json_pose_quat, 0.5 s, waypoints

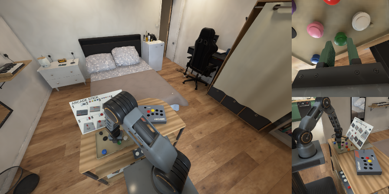R 408 197 56, -1 0 -100, -38 -93 1, 30. Base. Camera 16 133 817, 68 -30 -67, -40 -92 0
{"arm": {"position": [0.408, 0.197, 0.056], "rotation": [0.002, 0.981, -0.194, -0.003], "gripper": 0.030}, "base": [0.000, 0.000, 0.000]}

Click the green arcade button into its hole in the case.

{"arm": {"position": [0.407, 0.196, 0.035]}}
